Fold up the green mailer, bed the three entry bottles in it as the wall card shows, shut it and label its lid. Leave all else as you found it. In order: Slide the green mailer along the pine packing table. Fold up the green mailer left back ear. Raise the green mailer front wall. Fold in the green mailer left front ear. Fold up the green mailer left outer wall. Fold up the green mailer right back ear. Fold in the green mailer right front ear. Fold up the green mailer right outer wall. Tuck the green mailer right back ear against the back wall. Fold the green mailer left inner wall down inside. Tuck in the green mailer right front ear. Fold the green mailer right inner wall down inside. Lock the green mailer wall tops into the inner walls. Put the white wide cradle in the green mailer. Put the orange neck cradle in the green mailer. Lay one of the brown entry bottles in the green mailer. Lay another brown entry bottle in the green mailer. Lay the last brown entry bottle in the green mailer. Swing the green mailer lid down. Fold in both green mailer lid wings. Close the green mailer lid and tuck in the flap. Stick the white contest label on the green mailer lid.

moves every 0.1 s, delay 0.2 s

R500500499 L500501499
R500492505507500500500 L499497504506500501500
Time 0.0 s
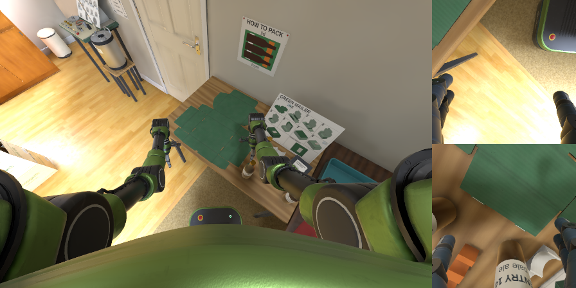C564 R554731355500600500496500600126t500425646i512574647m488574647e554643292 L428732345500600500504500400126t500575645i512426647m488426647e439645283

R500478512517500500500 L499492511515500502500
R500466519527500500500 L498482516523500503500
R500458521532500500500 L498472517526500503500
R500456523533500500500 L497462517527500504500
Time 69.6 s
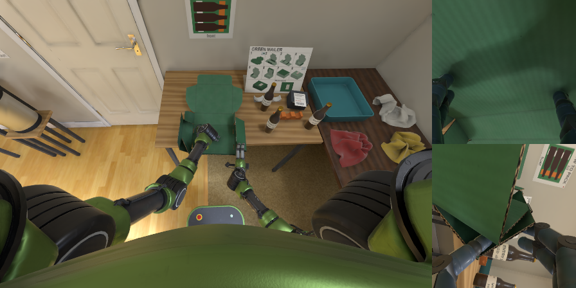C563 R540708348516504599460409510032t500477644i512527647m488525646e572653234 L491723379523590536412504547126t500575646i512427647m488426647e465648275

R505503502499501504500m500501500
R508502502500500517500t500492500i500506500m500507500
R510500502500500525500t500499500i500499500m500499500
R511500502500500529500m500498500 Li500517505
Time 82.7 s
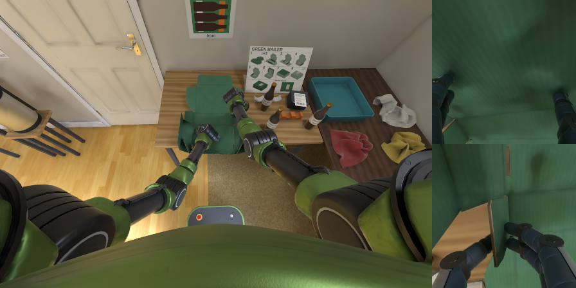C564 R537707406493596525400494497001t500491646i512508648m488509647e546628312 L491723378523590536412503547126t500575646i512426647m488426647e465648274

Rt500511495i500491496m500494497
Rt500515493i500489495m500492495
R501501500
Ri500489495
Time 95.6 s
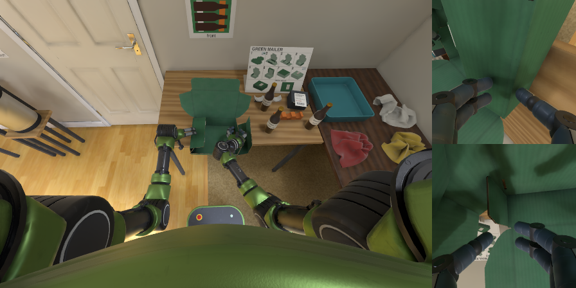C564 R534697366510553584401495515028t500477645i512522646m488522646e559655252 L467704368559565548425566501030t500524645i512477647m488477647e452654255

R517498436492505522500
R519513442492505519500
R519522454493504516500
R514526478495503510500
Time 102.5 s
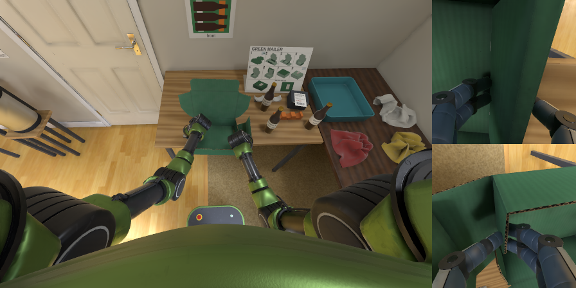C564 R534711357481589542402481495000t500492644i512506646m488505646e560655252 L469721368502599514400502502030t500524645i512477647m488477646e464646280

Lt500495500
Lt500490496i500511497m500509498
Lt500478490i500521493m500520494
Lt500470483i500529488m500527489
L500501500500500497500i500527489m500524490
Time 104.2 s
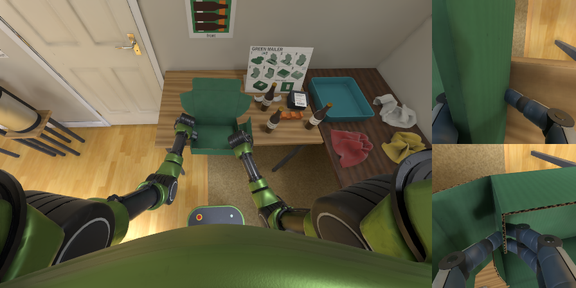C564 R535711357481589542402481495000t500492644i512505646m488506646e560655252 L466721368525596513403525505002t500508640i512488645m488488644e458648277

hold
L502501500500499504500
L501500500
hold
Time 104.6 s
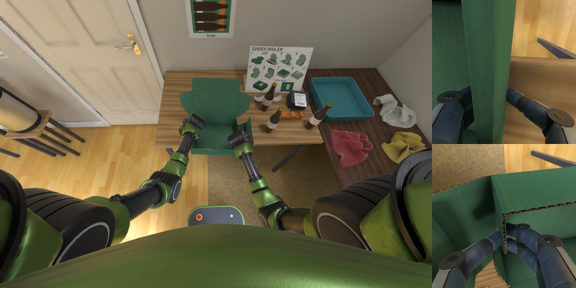C564 R535711357481589542402481496000t500492644i512505646m488506646e560655252 L467721368512598514401512503003t500509641i512489644m488489644e461647278

Lt500479490i500521490
hold
hold
L501501499
L500501499
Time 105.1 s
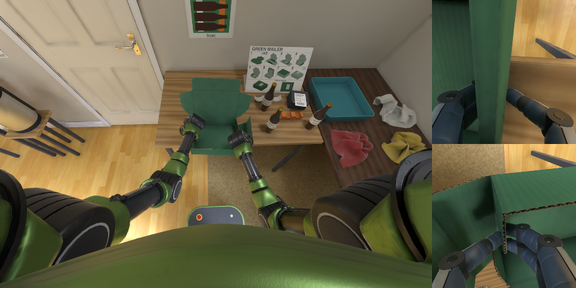C564 R535711357481589542402481496000t500492644i512505646m488506646e560655252 L467721368512598514401512503003t500509642i512489645m488489644e461647278

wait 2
L501501500
hold
Li500522489m500520490
Rt500520489i500483490m500479488
Rt500507497i500494497m500492497
Rt500499500i500501500m500501500
Rt500498500i500502500m500502500
Rt500497500i500503500m500503500
Rt500496500i500504500m500504500
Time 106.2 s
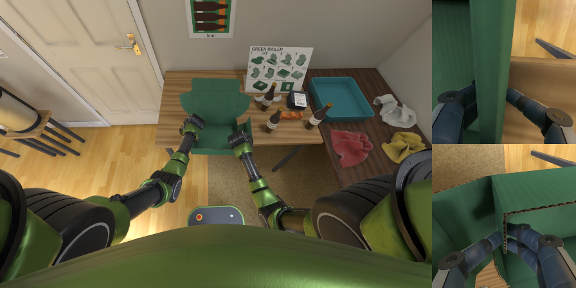C564 R535711357481589541402481496000t500490644i512507646m488508647e560655252 L466722368512598514401512503003t500509642i512489645m488489644e461647278

Rt500486500i500513500m500514499
Rt500486501i500514501m500514500 L501500499
Rt500491501
Rt500498500
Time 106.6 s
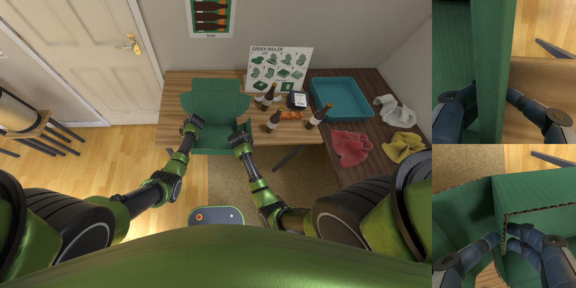C564 R535711357481589541402481496017t500481644i512515646m488515646e560655252 L466722368512598514401512503003t500509642i512489645m488489644e461647278

Rt500500501
Ri500501500
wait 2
R504488494 L501501500497500499500
R507475488 L500502500494500498500t500480490i500522488m500521489
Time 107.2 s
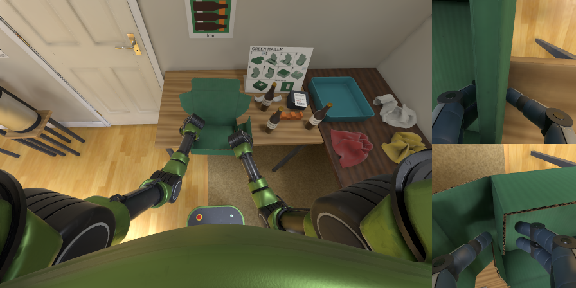C564 R534711357481589541402481496030t500476646i512523647m488523647e560655252 L466722368512598514401512503003t500509642i512489645m488489644e461647278

R510465482
R510464481
R508474486
hold
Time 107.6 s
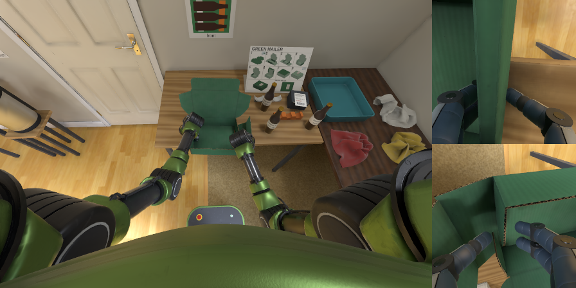C564 R536703353481589541402481496030t500476646i512523647m488523647e562655247 L466722368514599509401514502003t500509642i512489645m488489644e461646280

L501501500
hold
hold
hold
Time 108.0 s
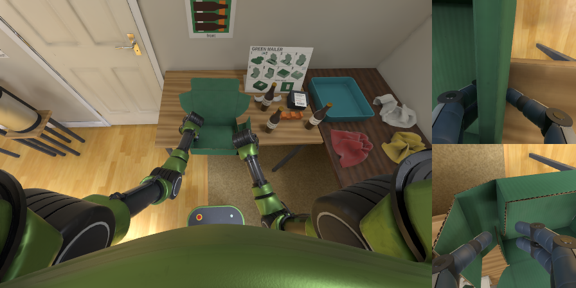C564 R537698351481589541402481496030t500476646i512523647m488523647e562655246 L466722368514599509401514502003t500509642i512489645m488489644e461646281

R508486505500502512500
R515472510500504523500
R524465514500506532500
R530469513501506535500
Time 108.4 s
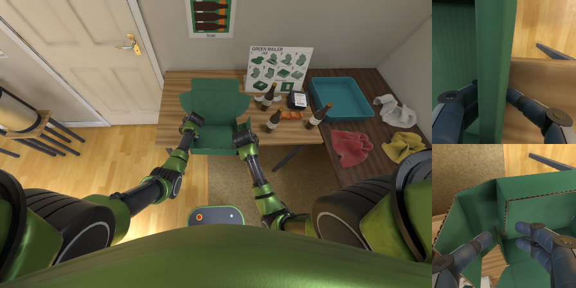C564 R539694352473587542404471497030t500476646i512523647m488523647e562655246 L466722368514599509401514502003t500509642i512489645m488489644e461646281

R535478510501506536500
R538487507502507536500
R538498504502507535500
R536507502503508535500
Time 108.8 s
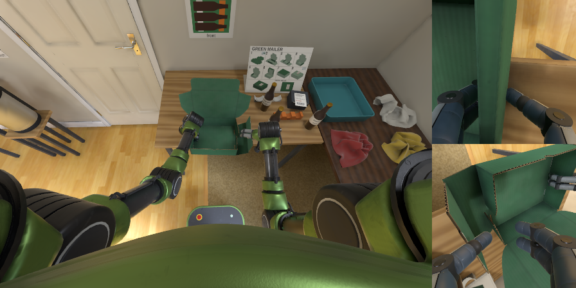C564 R548685356444569545424435503030t500476646i512523647m488523647e562655248 L466722368514599509401514502003t500509642i512489645m488489644e461646281

R533517499503508535500 Lt500481490i500523487
R529526497503509535500
R524534494503509535500
R520540492503510534500
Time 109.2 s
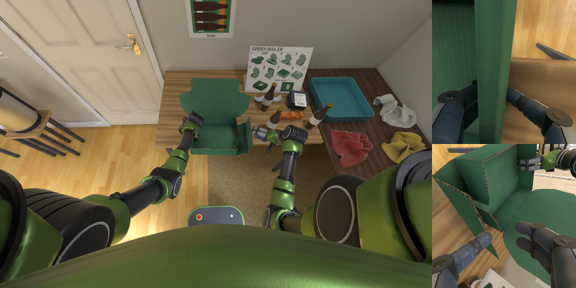C564 R558687357427544552451413506030t500476646i512523647m488523647e563655249 L466722368514599509401514502003t500509642i512489645m488489644e461646281

R516544490503511534500
R512546488503513534500
R508548486502514533500
R505550484502515533500
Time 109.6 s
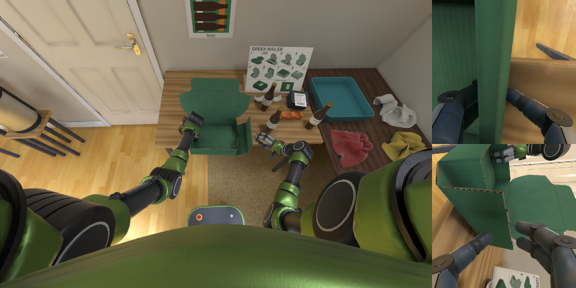C564 R564699355422511561490401506030t500476646i512523647m488523647e565654252 L466722368514599509401514502003t500509642i512489645m488489644e461646281

R502550482501516532500
R501547481499517530500
R501535485498512520500
R501521491498507511500
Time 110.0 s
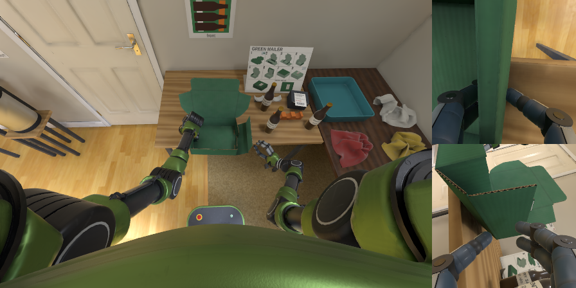C564 R565713350435481574529404502030t500476646i512523647m488523647e571654258 L466722368514599509401514502003t500509642i512489645m488489644e461646281

hold
hold
Lt500482491
hold
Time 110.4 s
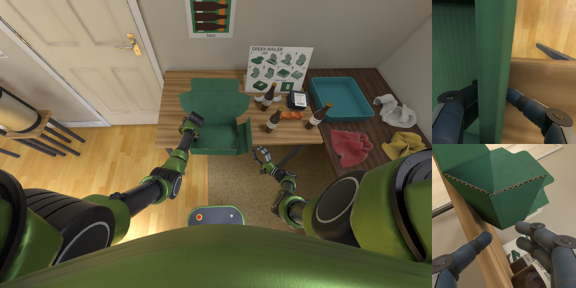C564 R565719348445474579542409500030t500476646i512523647m488523647e573653260 L466722368514599509401514502003t500509642i512489645m488489644e461646281

hold
hold
R501505500
hold
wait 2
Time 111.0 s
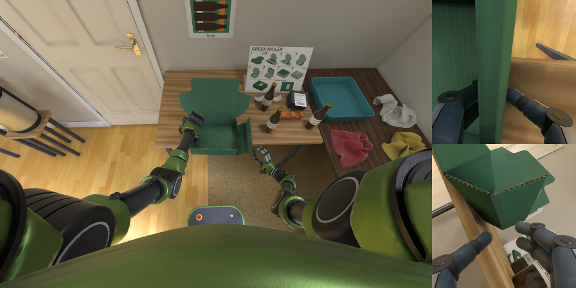C564 R565719347445475579542409500030t500476646i512523647m488523647e573653261 L466722368514599509401514502003t500509642i512489645m488489644e461646281

hold
R489501500
R477499500
R469495501
R472490504501500499500
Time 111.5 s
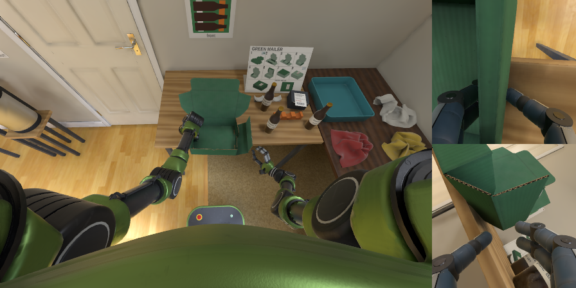C564 R560719348445475579542409501030t500476646i512523647m488523647e570654258 L466722368514599509401514502003t500509642i512489645m488489644e460646281

R478486509501500497500
R483484514501499493500
R487485519500498486500
R488486522501497480500
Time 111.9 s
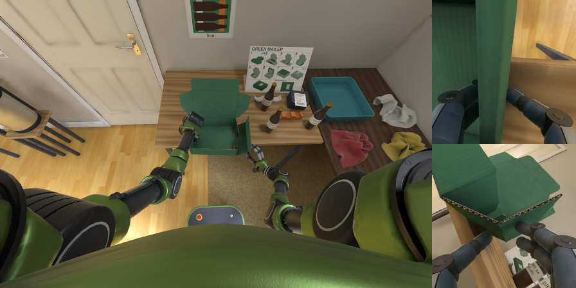C564 R552714351443477579538407500030t500476646i512523647m488523647e565655251 L466722368514599509401514502003t500509642i512489645m488489644e461646281

R489486524501496477500
R488487524501494476500
R487487525501493476500
R486489524500491476500
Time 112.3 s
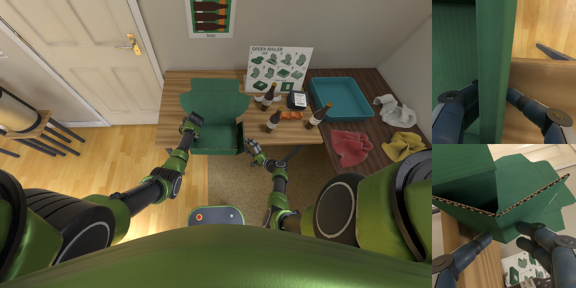C564 R548709359435492575513401501030t500476646i512523647m488523647e562655248 L466722368514599509401514502003t500509642i512489645m488489644e461646281

R483491519499490473500
R481492514498489470500 Lt500482492i500524486m500521488
R479493509497488468500
R479493507496488467500t500500499
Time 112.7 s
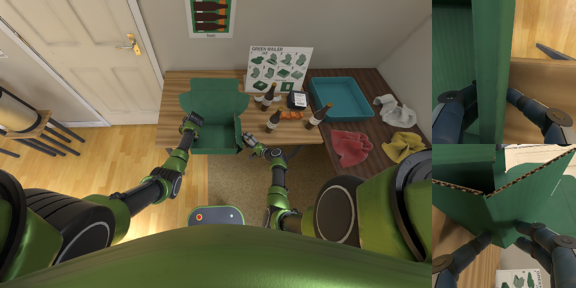C564 R542706364428511568485401501030t500476646i512523647m488523647e562655248 L466722368514599509401514502003t500509643i512489645m488489644e461646281

R482495506496488467500
R485496506495489466500t500501499
R489499504494490466500
R492501503493491466500
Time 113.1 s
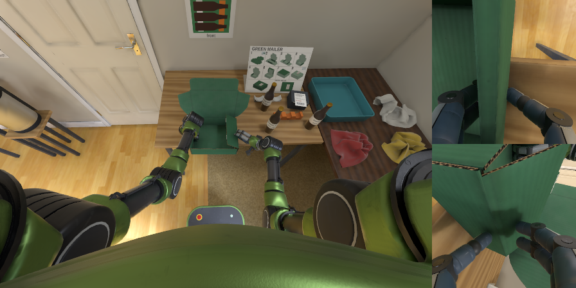C564 R536705366429542557449414501030t500476645i512523647m488523647e562655250 L466722368514599509401514502003t500510643i512489645m488490644e461646281

R493503501492492466500
R494504501491493466500
R494508501489493467500
R495512501487493468500t500500501
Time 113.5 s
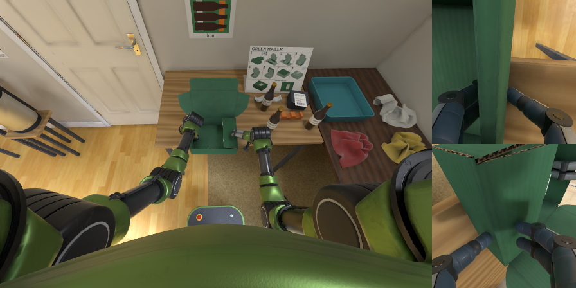C564 R533705367447571546420440500030t500476645i512523647m488523647e561654256 L466722368514599509401514502003t500510643i512489645m488490644e461646281

R496519501484493474500
R498525501482492480500i500498500
R500530500482492485500t500501500
R501532500483493487500i500496499
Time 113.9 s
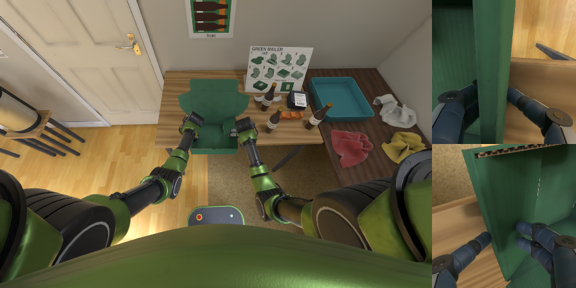C564 R532710368470590530405468500032t500475646i512525647m488523647e557652267 L466722368514599509401514502003t500510643i512489645m488490644e461646281

R500532499487497482500
R499528498492500476500i500495499m500499500
R499519497497502479500
Rm500498500
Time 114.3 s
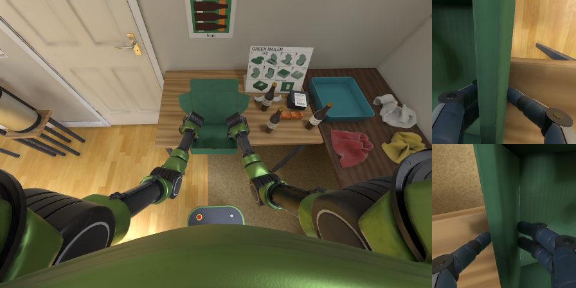C564 R532720368487598514401487499031t500476646i512524646m488524647e552648279 L466722368514599509401514502003t500510643i512489645m488490644e461646281

Ri500496500
R502502499500500499500
Rt500501499m500499499
Rm500499499
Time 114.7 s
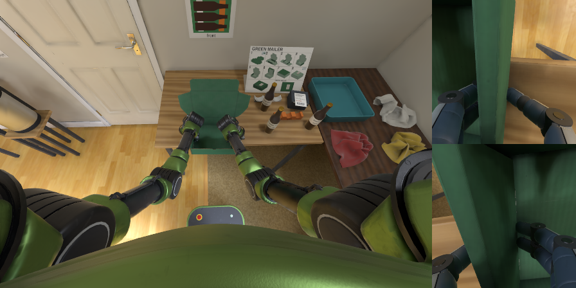C564 R532722367498599514400498500030t500476646i512523647m488523647e549647281 L466722368514599509401514502003t500510643i512489645m488490644e461646281

Ri500499500
Rt500513496i500490497m500490497
Rt500525490i500481493m500480494
Rt500532484i500473489m500474490
R502501499500499503500
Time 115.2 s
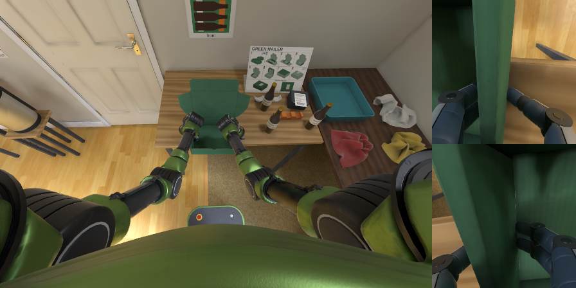C564 R532722367498599514400498500024t500479644i512521646m488520646e549647281 L466722368514599509401514502003t500510643i512490645m488490644e461646281

R504500499500499509500
R505500499500498514500i500479491m500480492 Lt500481491m500519490
R505499500501498517500t500524488i500484493m500484494
R505500500501497518500t500522490i500487495m500487495 Lt500479489
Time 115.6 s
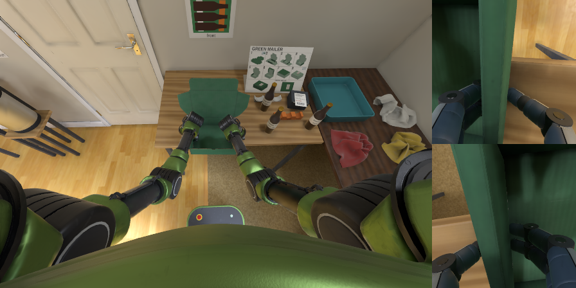C564 R533722367491599513400491500003t500488640i512509642m488509642e551648279 L466722368513599509401513502003t500511644i512491644m488491643e461646281

R505500500501497519500i500486494m500485494
R505500500500498516500i500484493m500484493
Ri500482491m500482491
R501500500500500502500
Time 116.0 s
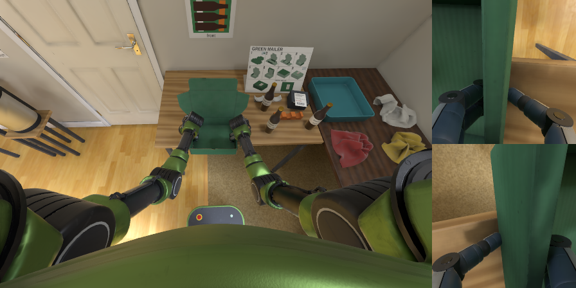C564 R534722367471595513404472497003t500491641i512511644m488511644e556650276 L466722368514599509401513502003t500511643i512491644m488491643e461646281

R499500500500501493500
R498500499500501487500
R497500500500502483500t500519491i500480490m500480490
R497501500501502486500
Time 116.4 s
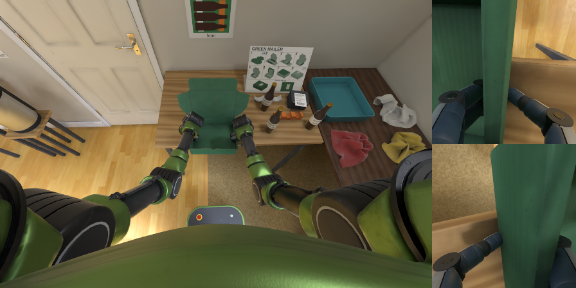C564 R534722367477597513403477497003t500491641i512511644m488511644e555649276 L466722368514599509401514502003t500511643i512491644m488491643e461646281

R498500500501501491500
hold
hold
Rt500521488i500482491m500482491
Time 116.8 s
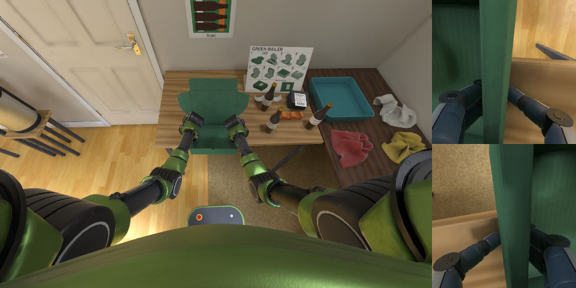C564 R534722367488598514401488499003t500490642i512510644m488510644e552649278 L466722368514599509401514502003t500511643i512491644m488491643e461646281

R501500500500500500500
R500500502 L502500501
R500501511 L502500513
R500501521 L501500527
R499501530500499500500 L501500538
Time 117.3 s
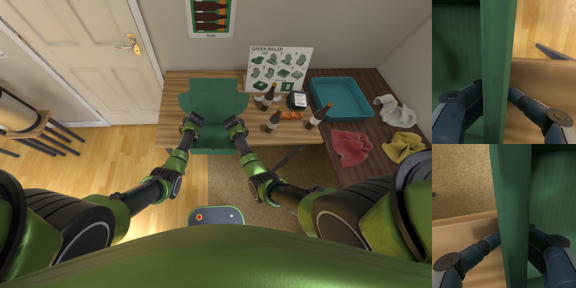C564 R534722367488598514401488499003t500490642i512510644m488510644e552648279 L466722368514599509401514502003t500511643i512491644m488491643e461645282

R499500534 L501501543500499500500
R499500535 L501501544
R499500534 L501500541
R499500534501499500500 L501500528
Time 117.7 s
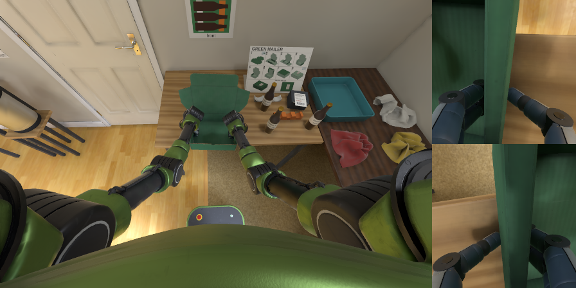C564 R533722377488598513401488498003t500490642i512510644m488510644e549643290 L466722380513599508401513502003t500511643i512491644m488490643e463635297

R499499532 L501500515
R500499522
R500498511500499501500
hold
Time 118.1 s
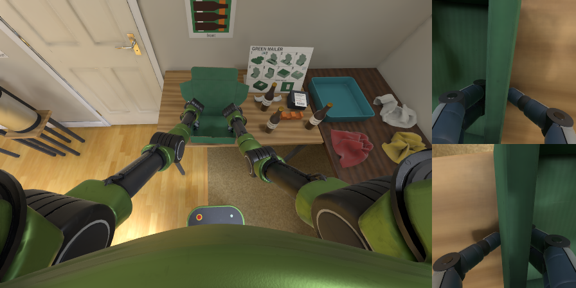C564 R533722388488598513401488497003t500490642i512510644m488510644e547634302 L465722389513599509401513501003t500511643i512491644m488491643e465626308

Rt500521489i500482490
Lm500517491
hold
Rt500511495i500491496m500491496 Lt500489495i500512494m500509496
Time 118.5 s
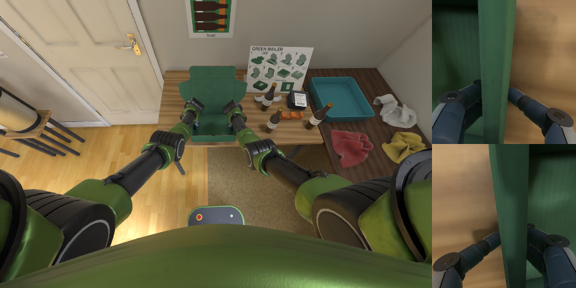C564 R533722390487598513401488497003t500489642i512510644m488510644e547633304 L465722389513599509401513501003t500511643i512491644m488491643e465626308

Rt500500499i500500501m500499500 Lt500501500i500501500m500501500
Rt500499500i500501500m500501500 Lt500501500i500499500m500499500
Rt500498500i500503500m500503500 Lt500502500i500497500m500497500
Rt500498500i500504500m500504500 Lt500503500i500496500m500496500
Rt500491501i500510500m500510500 L501501499500499500500t500508501i500491501m500491501
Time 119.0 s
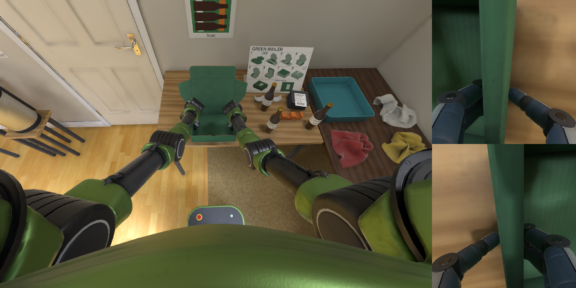C564 R533722390487598513401488497008t500486643i512512645m488512645e547633304 L465722389514599509401513501008t500514644i512488645m488489644e465626308

Rt500478502i500519501m500519501 Lt500520501i500482501m500481502
Rt500478503i500521502m500521502 L501500499t500521501i500479501m500479502
Rt500485501 L501500499500500500500i500484501
Rt500494501 Lm500491501
